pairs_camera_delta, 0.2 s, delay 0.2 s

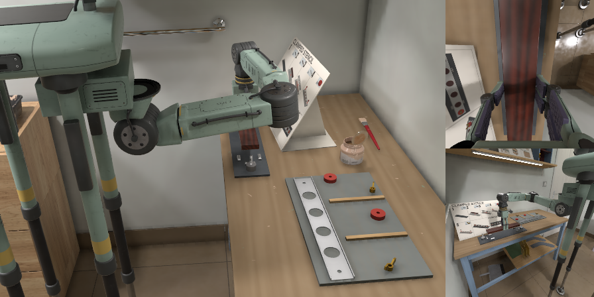R 78 -88 1637, 4 87 49, -100 6 -3, 55. Base. Camera 809, -4 -87 -49

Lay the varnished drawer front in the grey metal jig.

position x=+1 y=+26 z=+13 rotation rx=+0.2 ry=-0.1 rz=+0.0 grip=-10 | base forward=+0 left=+0 turn_left=+0.0
